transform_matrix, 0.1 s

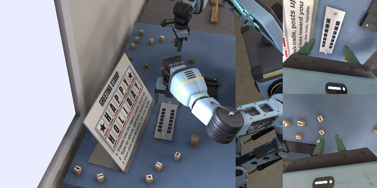R 489 -207 138, 0 0 -100, 28 -96 0, 35. L 521 183 116, 0 0 -100, -100 9 0, 92. Base. Camera 563 1089 1033, 6 -72 -69, -99 -10 2
right matrix: 0.959 0.284 0.001 0.489 0.284 -0.959 0.004 -0.207 0.002 -0.003 -1.000 0.138; gripper: 0.035
left matrix: -0.090 -0.996 -0.004 0.521 -0.996 0.090 -0.004 0.183 0.005 0.004 -1.000 0.116; gripper: 0.092
base: 0.000 0.000 0.000

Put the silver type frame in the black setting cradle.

right matrix: 0.987 -0.162 0.001 0.504 -0.162 -0.987 0.002 -0.191 0.000 -0.002 -1.000 0.138
left matrix: -0.099 -0.995 -0.003 0.523 -0.995 0.099 -0.004 0.183 0.004 0.003 -1.000 0.074
